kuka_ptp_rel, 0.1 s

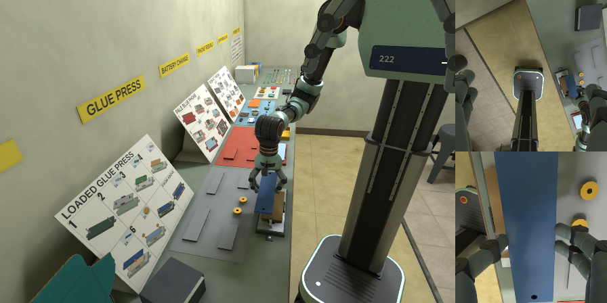R joints -15 18 113 18 -96 72, 345 -307 91, 2 1 -100, 42 -91 0, 53, tips 0 -35 145, 12 35 146, -12 35 146. L joints 105 -23 11 6 -115 115, 623 -15 590, 0 0 -100, 0 -100 0, 126, tips 0 75 145, 12 -74 147, -12 -74 147. Torso joints 870. Base. Camera 953 44 663, -65 -56 -51, -63 78 -5

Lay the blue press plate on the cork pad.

R: PTP_REL {A1 0.03, A2 -1.64, A3 -1.00, A4 -1.56, A5 0.81, A6 -0.83}
R: GRIP(38.0)
L: PTP_REL {A1 0.09, A2 -0.08, A3 -0.17, A4 0.02, A5 0.11, A6 0.07}
